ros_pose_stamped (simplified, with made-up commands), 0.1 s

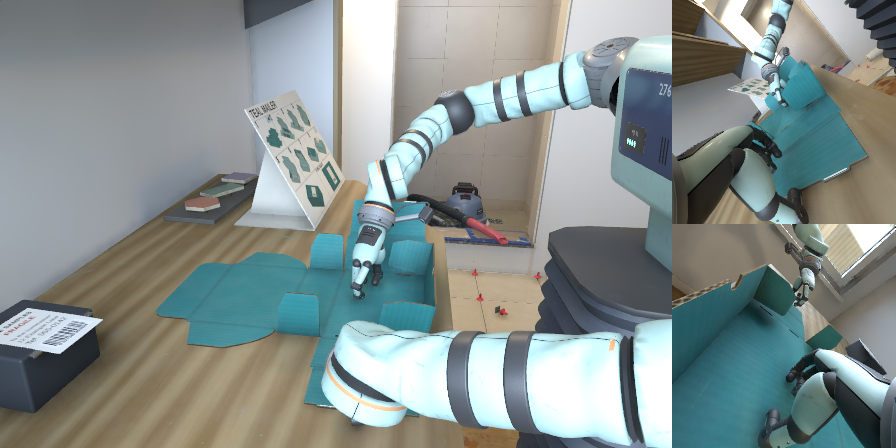R 479 -10 1, 0 1 -100, 37 93 1, 26, tips 14 12 91, 13 65 91, 5 36 62. L 484 256 7, 9 -29 -95, -27 92 -30, 28, tips 12 -11 91, 13 -66 91, 5 -36 63. Base. Camera 446 764 416, 11 -93 -35, -99 -12 0
right_pose: {position: {x: 0.4793, y: -0.0099, z: 0.0008}, orientation: {x: 0.190, y: 0.982, z: 0.005, w: 0.002}}
right_gripper: {position: 0.0258}
right_thumb: {thumb_x: 0.0138, thumb_y: 0.0122, thumb_z: 0.0906}
right_index: {index_x: 0.0133, index_y: 0.0647, index_z: 0.0915}
right_middle: {middle_x: 0.0051, middle_y: 0.0364, middle_z: 0.0621}
left_pose: {position: {x: 0.4839, y: 0.2563, z: 0.0072}, orientation: {x: -0.141, y: 0.978, z: -0.150, w: 0.024}}
left_gripper: {position: 0.0276}
left_thumb: {thumb_x: 0.0119, thumb_y: -0.0107, thumb_z: 0.0912}
left_index: {index_x: 0.0132, index_y: -0.0655, index_z: 0.0910}
left_middle: {middle_x: 0.0051, middle_y: -0.0363, middle_z: 0.0626}
base: {forward: 0.0000, left: 0.0000, turn_left: 0.000}

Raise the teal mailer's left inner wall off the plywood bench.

right_pose: {position: {x: 0.4783, y: -0.0104, z: -0.0111}, orientation: {x: 0.188, y: 0.982, z: 0.001, w: -0.001}}
right_gripper: {position: 0.0297}
right_thumb: {thumb_x: 0.0147, thumb_y: 0.0118, thumb_z: 0.0924}
right_index: {index_x: 0.0123, index_y: 0.0728, index_z: 0.0945}
right_middle: {middle_x: 0.0056, middle_y: 0.0367, middle_z: 0.0615}
left_pose: {position: {x: 0.4841, y: 0.2522, z: 0.0074}, orientation: {x: -0.143, y: 0.978, z: -0.153, w: 0.022}}
left_gripper: {position: 0.0126}
left_thumb: {thumb_x: 0.0169, thumb_y: -0.0157, thumb_z: 0.0892}
left_index: {index_x: 0.0138, index_y: -0.0649, index_z: 0.0917}
left_middle: {middle_x: 0.0050, middle_y: -0.0366, middle_z: 0.0626}
base: {forward: 0.0000, left: 0.0001, turn_left: 0.000}
